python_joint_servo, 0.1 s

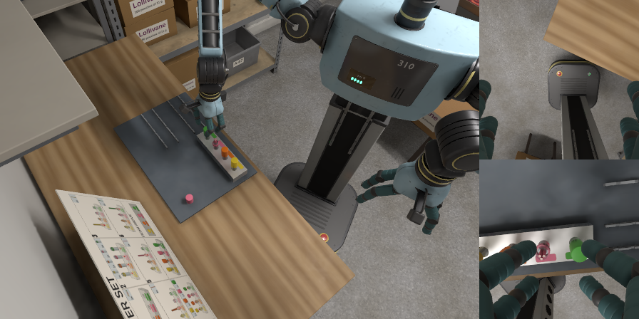R joints 14 118 -43 136 -94 51 -26, 301 -399 139, 6 -5 -100, -49 -87 2, 37, tips 18 -27 131, 19 27 131, -19 27 131, -19 -27 131. L joints 102 37 -76 102 -76 109 -22, 434 126 371, 0 0 -100, 0 -100 0, 112, tips 19 66 131, 19 -66 131, -19 -66 131, -19 66 131. Torso joints 783. Base. Camera 830 -38 965, -48 -22 -85, -48 88 4
right.servo_j([0.237, 2.061, -0.746, 2.370, -1.639, 0.887, -0.449])
right.gripper.move(0.037)
right.move_thumb(0.018, -0.027, 0.131)
right.move_index(0.019, 0.027, 0.131)
right.move_middle(-0.019, 0.027, 0.131)
right.move_ring(-0.019, -0.027, 0.131)
left.servo_j([1.781, 0.653, -1.324, 1.772, -1.321, 1.898, -0.389])
left.gripper.move(0.112)
left.move_thumb(0.019, 0.066, 0.131)
left.move_index(0.019, -0.066, 0.131)
left.move_middle(-0.019, -0.066, 0.131)
left.move_ring(-0.019, 0.066, 0.131)
torso.move(0.783)
base.move(0.000, 0.000, 0.000)

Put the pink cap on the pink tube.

right.servo_j([0.196, 1.920, -0.620, 2.336, -1.731, 1.013, 0.099])
right.gripper.move(0.036)
right.move_thumb(0.018, -0.026, 0.131)
right.move_index(0.019, 0.026, 0.131)
right.move_middle(-0.019, 0.028, 0.131)
right.move_ring(-0.019, -0.028, 0.131)
